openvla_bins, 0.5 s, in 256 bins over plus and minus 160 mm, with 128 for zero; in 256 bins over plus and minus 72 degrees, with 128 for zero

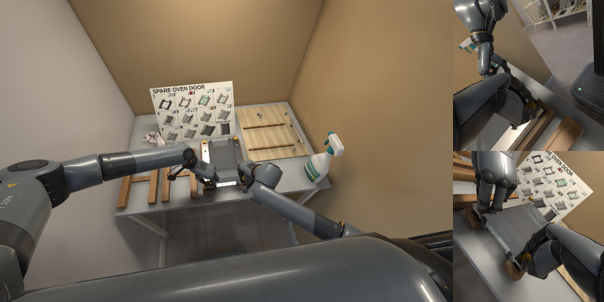R 81 122 781, 0 58 82, -43 -74 52, 13, tips 16 32 123, 25 62 124, 6 60 124, -13 42 56. L -86 140 769, 0 57 82, -99 -14 10, 13, tips 18 -33 123, 25 -62 124, 6 -61 124, -13 -42 57. Base. Camera 760, 0 -57 -82

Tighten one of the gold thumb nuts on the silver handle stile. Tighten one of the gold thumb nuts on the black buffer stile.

128 128 128 128 163 178 0 128 128 128 128 128 128 128 128 128 128 128 128 128 128 128 128 163 177 0 127 128 128 128 128 128 128 128 128 128 127 127 128 128 128
